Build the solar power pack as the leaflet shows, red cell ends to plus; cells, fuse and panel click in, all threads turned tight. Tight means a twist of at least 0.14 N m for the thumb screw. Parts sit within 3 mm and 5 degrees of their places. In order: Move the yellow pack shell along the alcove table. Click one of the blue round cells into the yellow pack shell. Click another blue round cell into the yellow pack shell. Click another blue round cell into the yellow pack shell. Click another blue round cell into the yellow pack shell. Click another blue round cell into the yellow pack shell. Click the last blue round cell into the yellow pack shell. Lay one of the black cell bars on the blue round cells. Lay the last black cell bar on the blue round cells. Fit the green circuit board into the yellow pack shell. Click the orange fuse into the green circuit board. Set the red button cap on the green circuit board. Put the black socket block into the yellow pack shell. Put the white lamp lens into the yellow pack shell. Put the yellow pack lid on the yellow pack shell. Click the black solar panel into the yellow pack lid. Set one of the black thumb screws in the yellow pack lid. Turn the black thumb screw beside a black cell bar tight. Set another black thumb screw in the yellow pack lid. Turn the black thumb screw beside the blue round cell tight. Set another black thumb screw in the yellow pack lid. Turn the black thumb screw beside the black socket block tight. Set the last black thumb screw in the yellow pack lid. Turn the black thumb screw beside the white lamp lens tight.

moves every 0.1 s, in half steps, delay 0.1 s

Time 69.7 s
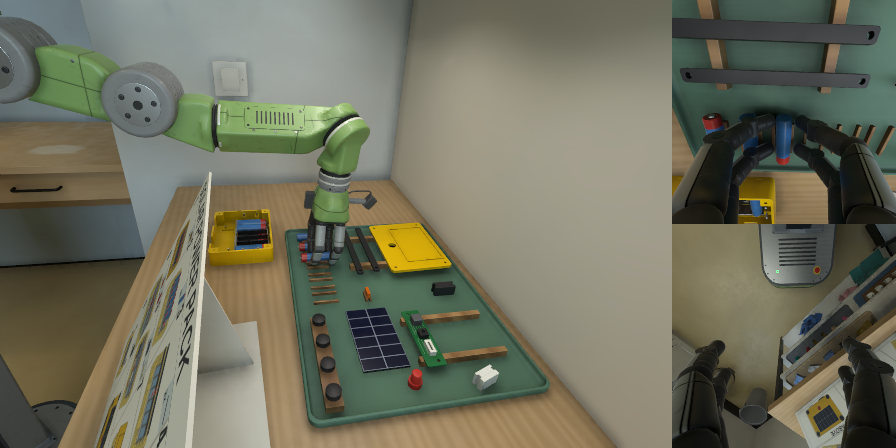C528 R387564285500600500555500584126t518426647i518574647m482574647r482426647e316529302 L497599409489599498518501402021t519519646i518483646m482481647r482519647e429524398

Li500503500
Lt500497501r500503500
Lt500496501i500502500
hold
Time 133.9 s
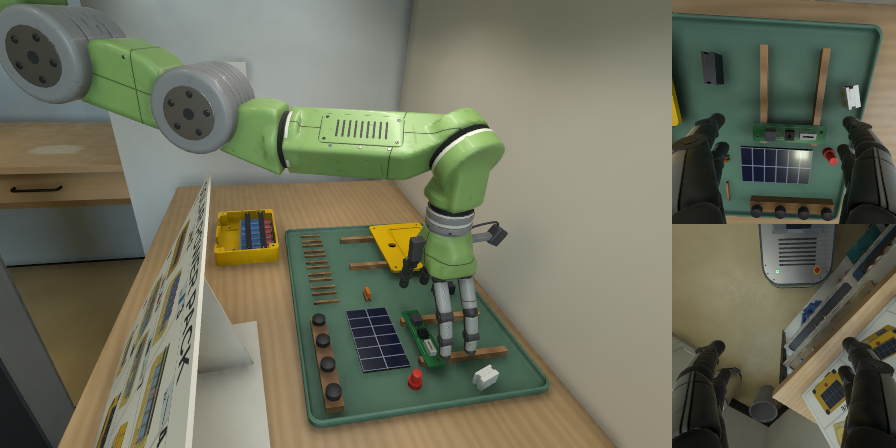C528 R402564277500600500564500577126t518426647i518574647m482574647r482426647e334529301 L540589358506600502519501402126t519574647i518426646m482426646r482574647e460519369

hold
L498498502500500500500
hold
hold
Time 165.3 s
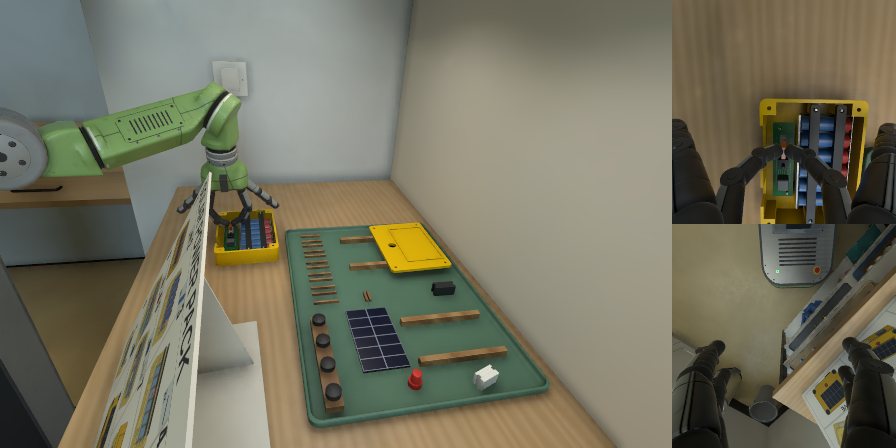C528 R402564277500600500564500577126t518426647i518574647m482574647r482426647e335529301 L444594436496598519598500521126t519602630i518396628m482492644r482508644e387538377

L497508508478500496500
L497510506484500496500
L498510504492500499500
L498510502
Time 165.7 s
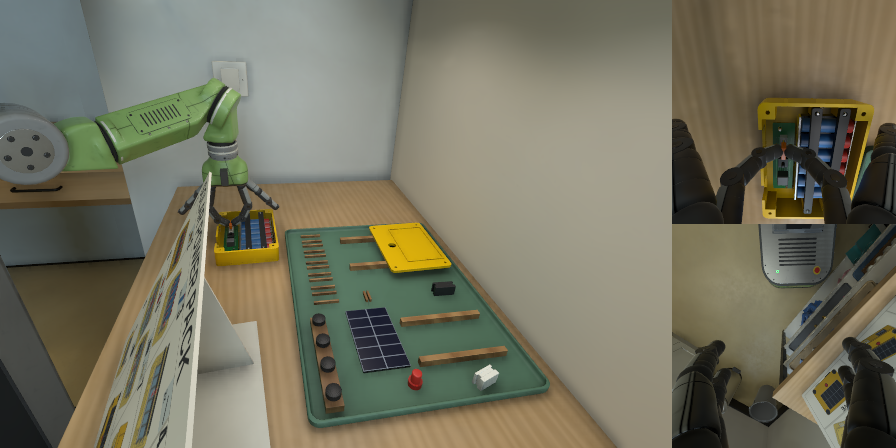C528 R402564277500600500564500577126t518426647i518574647m482574647r482426647e335529301 L444595437500600503598500521126t519602630i518396628m482492643r482508643e391537380

L498510502500500500500
hold
hold
hold
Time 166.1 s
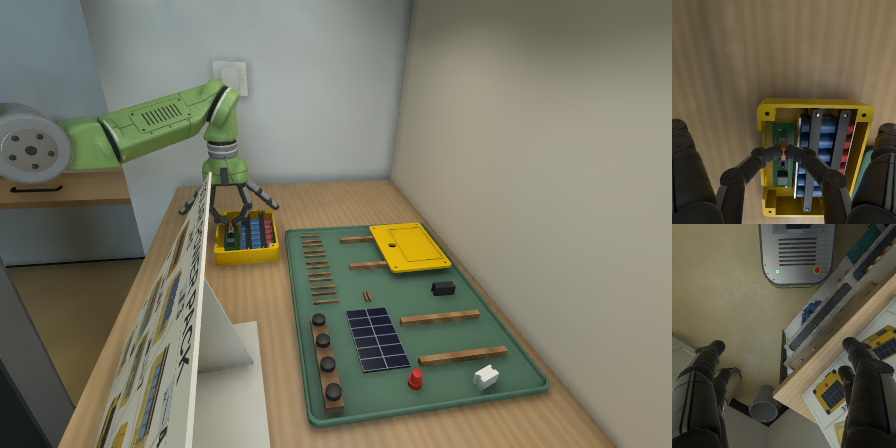C528 R402564277500600500564500577126t518426647i518574647m482574647r482426647e335529301 L444595437500600502598499521126t519602630i518396628m482492643r482508643e392537381

L498512500
L498516500
L498518500
L496520500500500502500
L496522500
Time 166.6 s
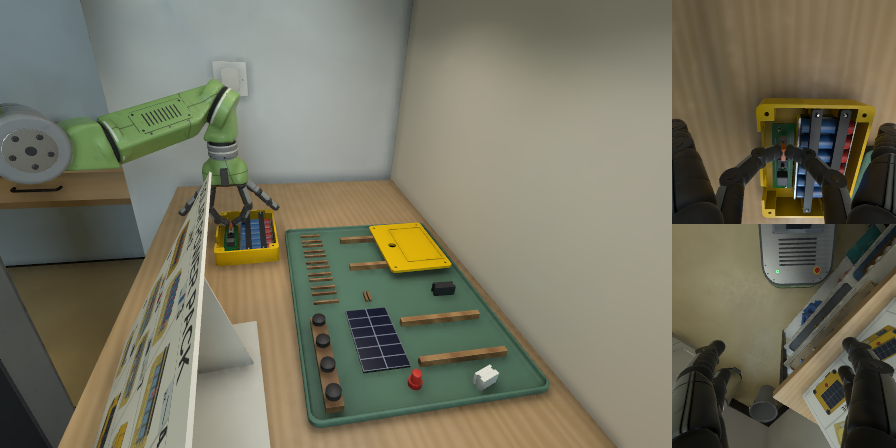C528 R402564276500600500564500577126t518426647i518574647m482574647r482426647e335529301 L444596437500600502598499521126t519602630i518396628m482492642r482508643e392537381

L498522500
L500518502
L498514502
hold
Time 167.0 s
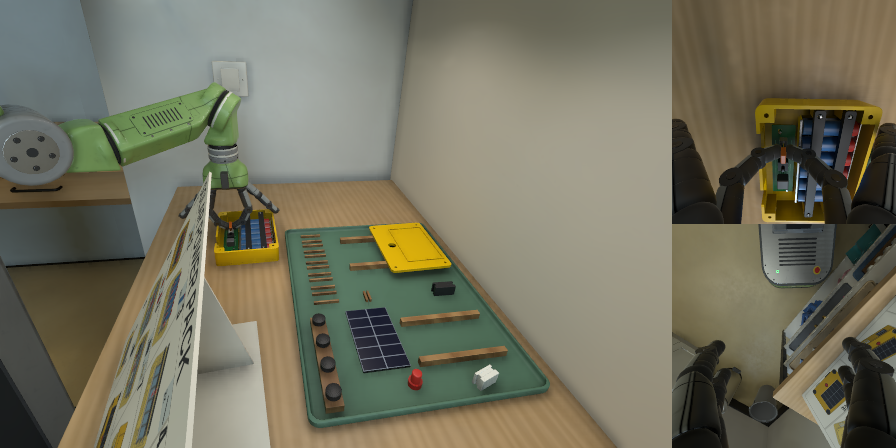C528 R402564276500600500564500577126t518426647i518574647m482574647r482426647e335529301 L444597437500600501598500521126t519602630i518396628m482492643r482508643e392538381

hold
L498510502
L498506502
L498500502
L498498502
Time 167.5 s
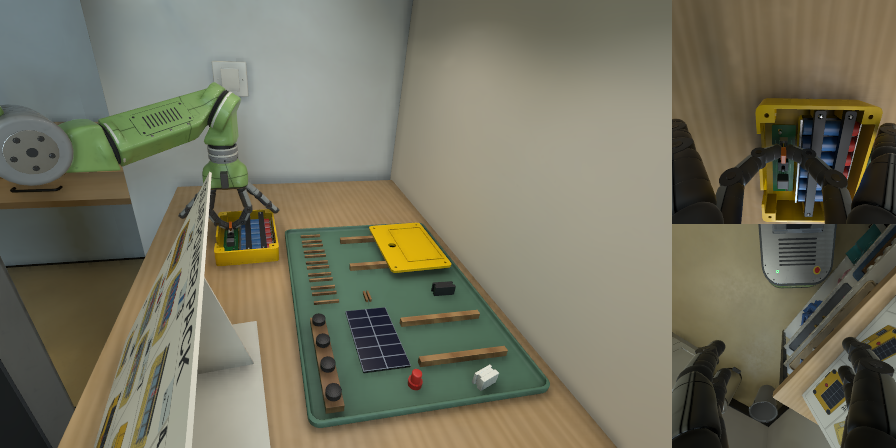C528 R402564276500600500564500577126t518426647i518574647m482574647r482426647e335529301 L444597437500600501598500521126t519602630i518396628m482492643r482508643e392538381

L498498502
L498498502
hold
hold
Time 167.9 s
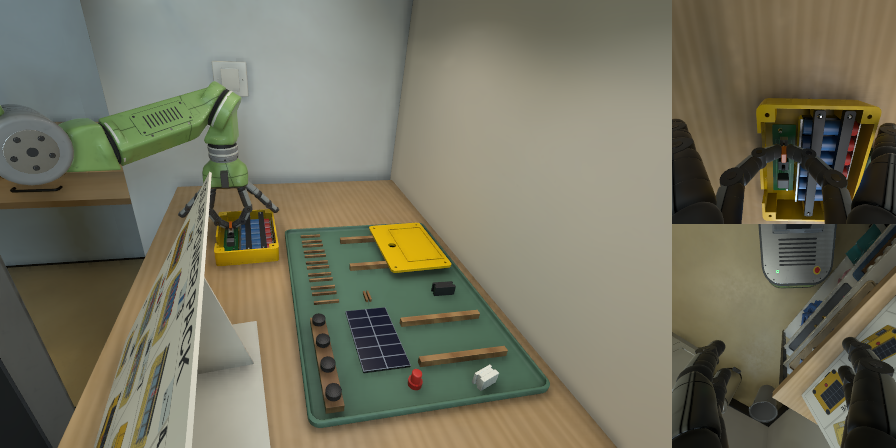C528 R402564277500600500564500577126t518426647i518574647m482574647r482426647e335529301 L444597437500600501598500521126t519602630i518396628m482492643r482508643e392538380

hold
hold
hold
hold
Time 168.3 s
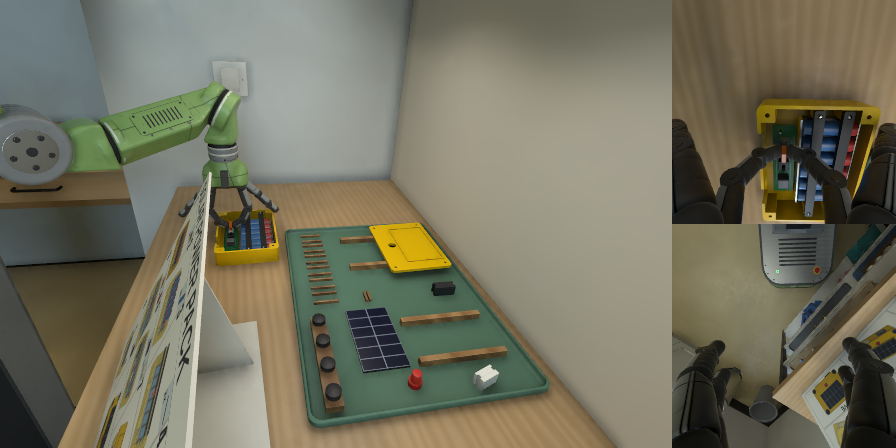C528 R402564277500600500564500577126t518426647i518574647m482574647r482426647e335529301 L444597437499600501598500521126t519602630i518396628m482492643r482509643e391538380

hold
L500502502
hold
hold
Lt500494505m500498500r500501499
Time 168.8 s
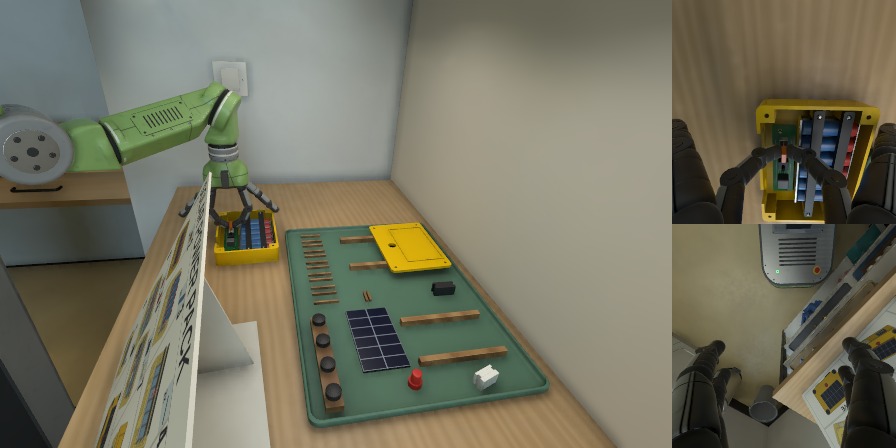C528 R402564277500600500564500577126t518426647i518574647m482574647r482426647e335529301 L444597437499600501598500521126t519602630i518396628m482492643r482508643e392538381

Lt500499500m500486502r500510500
Lt500501499m500487501r500510498
Lt500503497m500486501r500510499
Lm500499500r500503501
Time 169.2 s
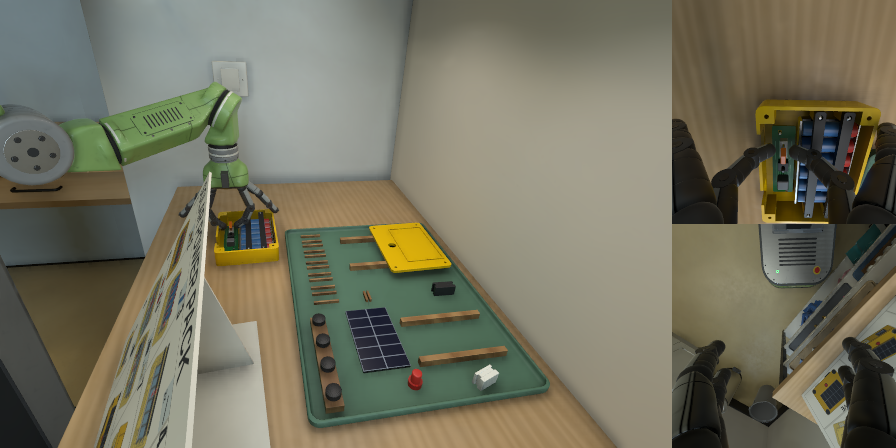C528 R402564277500600500564500577126t518426647i518574647m482574647r482426647e335529301 L444597437499600501598500521126t519601630i518396628m482483644r482514642e392538381

Lm500505500r500501504
Lt500499501m500507500r500494503
Lm500505500r500491502
Lr500491501
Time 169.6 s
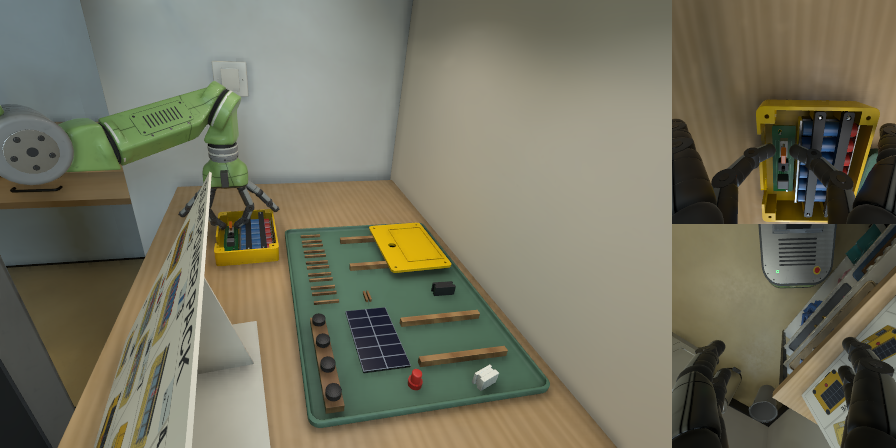C528 R402564277500600500564500577126t518426647i518574647m482574647r482426647e335529301 L444597437500600502598500521126t519602629i518396628m482483644r482515644e392538381

Lt500499500m500502500r500498500
Lr500503499
Lt500499500r500508498
Lt500486510m500498502r500511499
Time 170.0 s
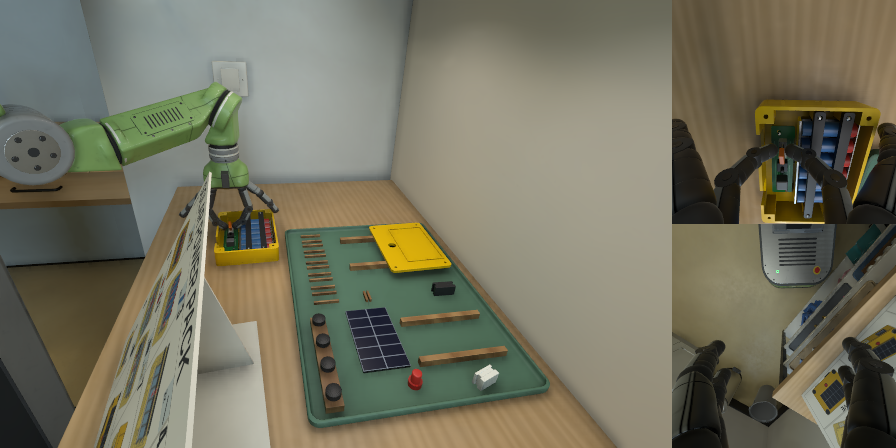C528 R402564277500600500564500577126t518426647i518574647m482574647r482426647e335529301 L444597437499600501598500521126t519601630i518396628m482486644r482510644e392538381

Lt500496503r500511501
Lr500513503
Lt499499501r500513505
Lt499495504r500510504
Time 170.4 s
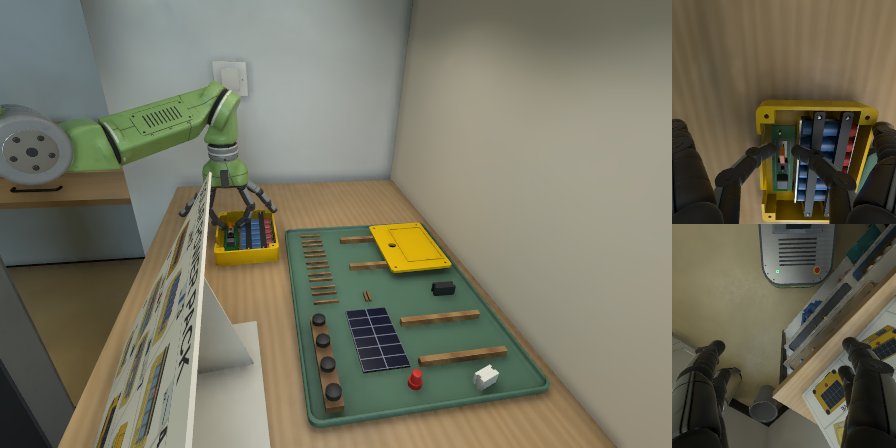C528 R402564277500600500564500577126t518426647i518574647m482574647r482426647e335529301 L444597437500600502598500520126t519597632i518396628m482484646r482517643e392538381

Lt499491507r500507504
Lt500489508r500505504
Lt500489508r500503504
Lt501491506
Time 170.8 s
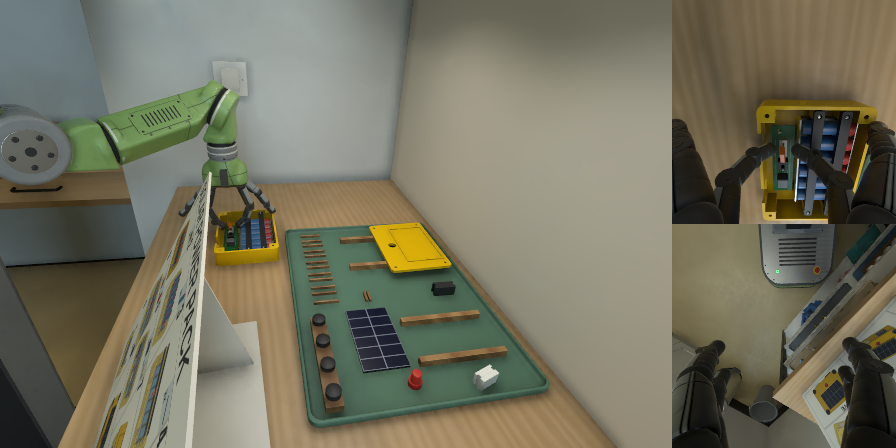C528 R402564277500600500564500577126t518426647i518574647m482574647r482426647e335529301 L444596437501600502598499520126t518594636i518396628m482484646r482516645e391538380

Lt501495503r500506502
Lt501501499r500507501
Lt501506495r500509499
Lt501509493r500510498
Lt500509492r500510498
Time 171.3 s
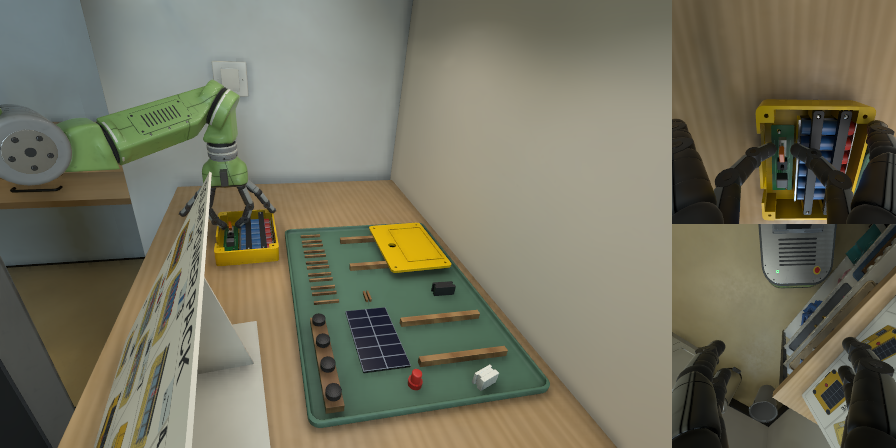C528 R402564277500600500564500577126t518426647i518574647m482574647r482426647e335529301 L444596437501600502598499520126t519594636i518396628m482484646r482516646e391538380

L500500498504500502500r500509500
L500492496510500503500t499500499r500508503
L501490494517500506500t499495503r500502504
L501488494525500507500r500493503
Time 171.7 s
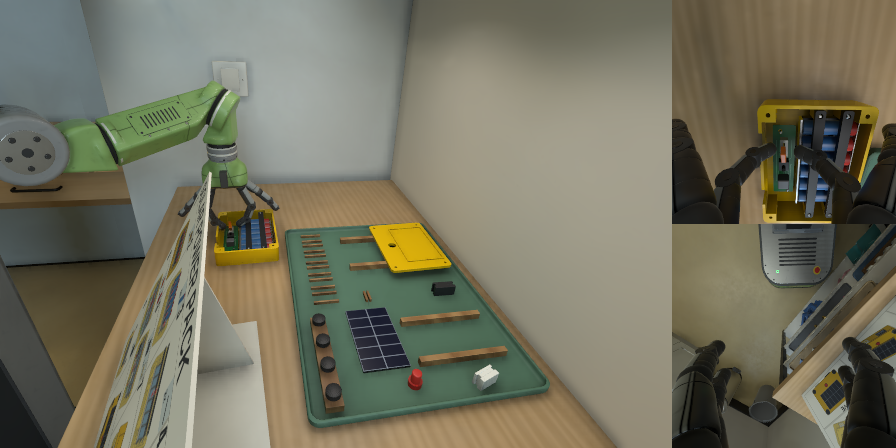C528 R402564277500600500564500577126t518426647i518574647m482574647r482426647e335529301 L444596437500600504598500520126t519604627i518396628m482484646r482520642e390538379

L501490492530500505500t500497502r500491502
L501492492530500505500r500491501
L499496492526500505500r500498500
L499498494522500504500m500500501r500502499
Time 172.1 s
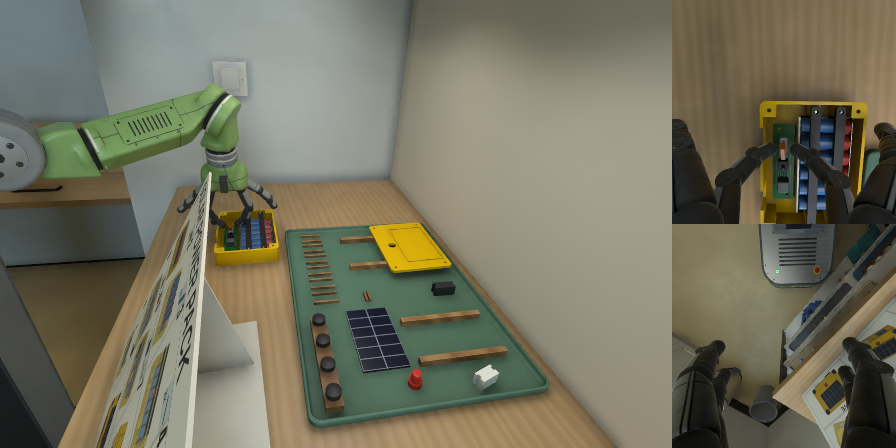C528 R402564277500600500564500577126t518426647i518574647m482574647r482426647e335529301 L444594436495597524598500520126t518598631i518396628m482484646r482514646e385538376

L498500496516498504500
L498500496510498501500m500499501
L498502498504500500500m500498501
L498502498m500497501r500501500
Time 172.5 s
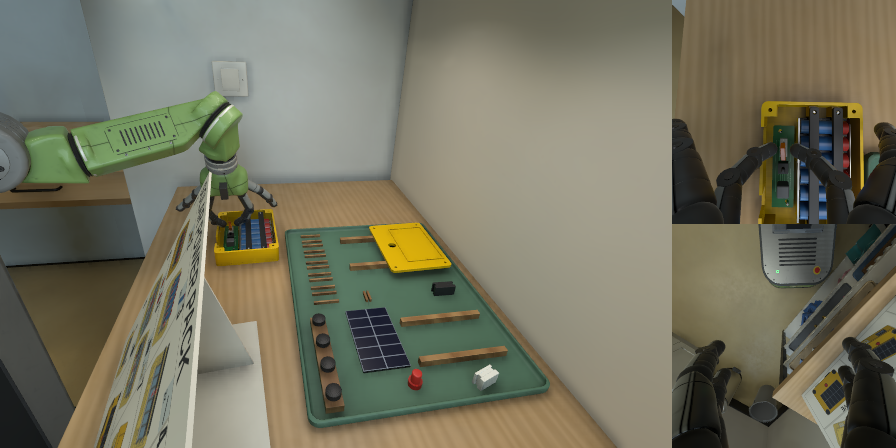C528 R402564277500600500564500577126t518426647i518574647m482574647r482426647e335529301 L444593436493593536598500521126t518598631i518396628m482485647r482516645e382539375

Lm500496501
hold
Lm500495500
hold
Lm500495500
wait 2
L496502496m500496502
L497502494
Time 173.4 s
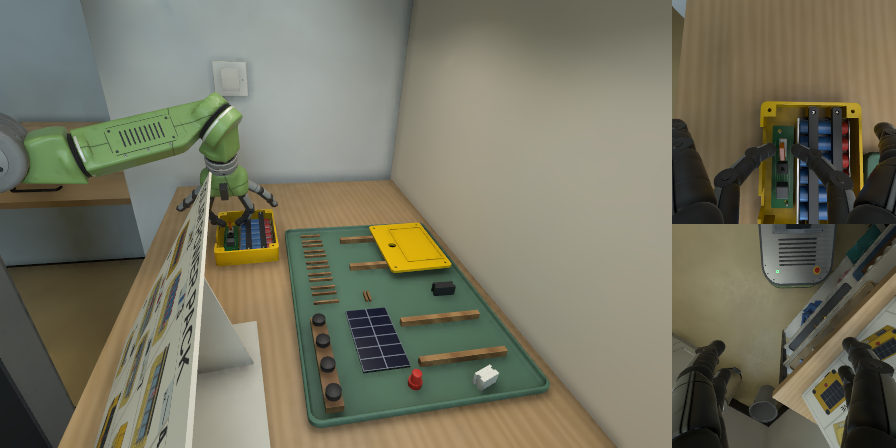C528 R402564277500600500564500577126t518426647i518574647m482574647r482426647e335529301 L445593436493593537598500520126t518598631i518396628m482483646r482517645e382539375

Lm500497503
hold
L496504496m500498503
Lm500498501
Lt500484512m500498500r500490500
Lt500496504m500503499r500480491
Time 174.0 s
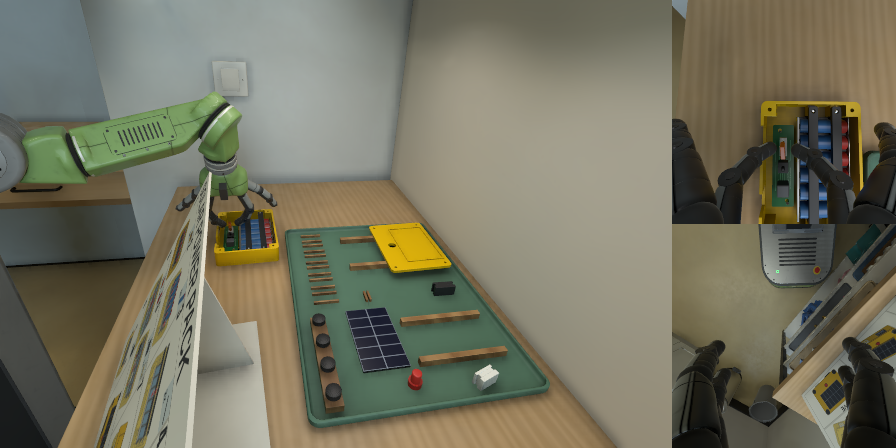C528 R402564277500600500564500577126t518426647i518574647m482574647r482426647e335529301 L444593436493593537598500520126t518598631i518396628m482484648r482517645e382539375

Lt500503497m500520491r500480491
Lt500510492m500520491r500485491
Lm500520491r500484489
Lt500501499m500520491r500482489
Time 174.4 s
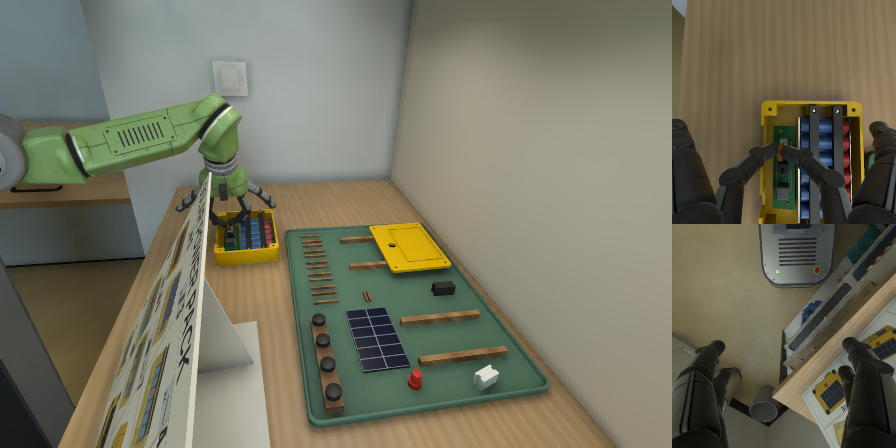C528 R402564277500600500564500577126t518426647i518574647m482574647r482426647e335529301 L444593435493593537598500520126t518595634i518396628m482487646r482504641e382539375

Lm500520490r500482489
hold
hold
hold
L498504502490498497500
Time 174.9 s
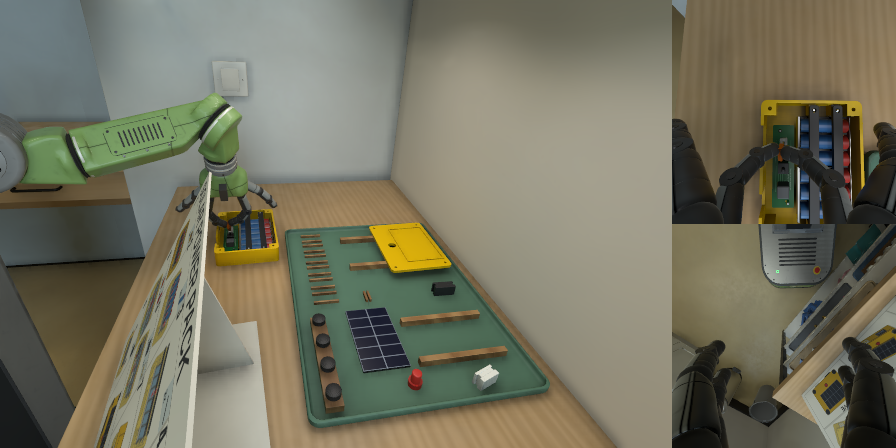C528 R402564277500600500564500577126t518426647i518574647m482574647r482426647e335529301 L444593435493593537598500520126t518598631i518396628m482488646r482504641e382539375

L499504506480498496500
L499506508476500495500
L499506508476500495500
L499504508475500493500
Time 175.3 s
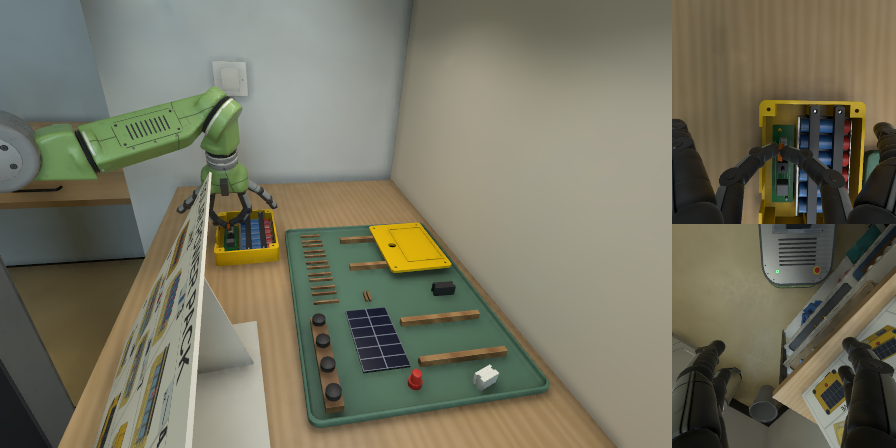C528 R402564277500600500564500577126t518426647i518574647m482574647r482426647e335529301 L445594436495597524598500521126t518598631i518396628m482488646r482504640e385539376

L499506508473500493500
L499506508474500495500
L497506508478500496500
L498504504486500496500
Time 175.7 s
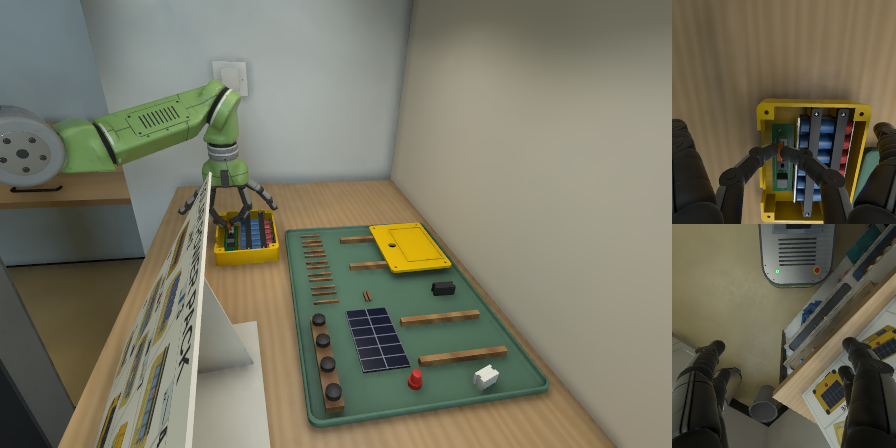C528 R402564277500600500564500577126t518426647i518574647m482574647r482426647e335529301 L445595437499600505598500521126t518598631i518396628m482488646r482503640e390538379

hold
hold
L500502500
hold
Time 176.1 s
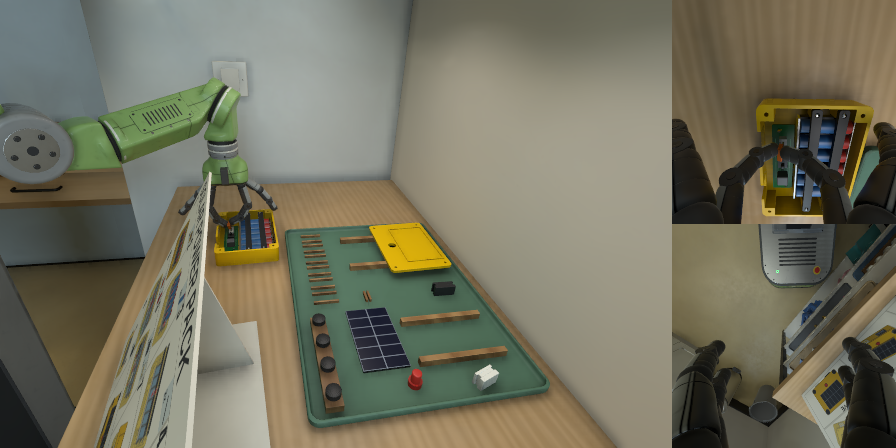C528 R402564277500600500564500577126t518426647i518574647m482574647r482426647e335529301 L444595437500600501598500521126t518598631i518396628m482488646r482503640e392537381

hold
hold
Lt500489508m500502501r500513505
Lt500498502r500520508
Lt500503498m500503502r500521507
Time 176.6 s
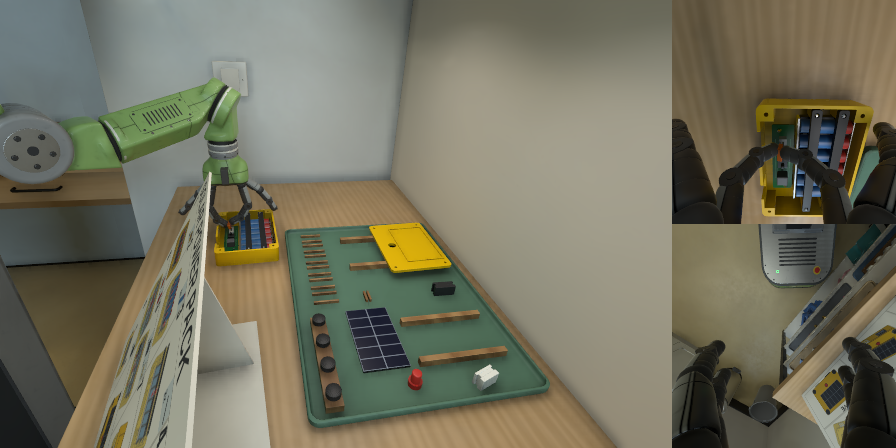C528 R402564277500600500564500577126t518426647i518574647m482574647r482426647e335529301 L444595437500600501598500521126t518596633i518396628m482488646r482504640e392537381

Lm500502501
Lt500505496m500500499r500499499
Lt500504498m500499499r500494498
Lt500503498r500488496
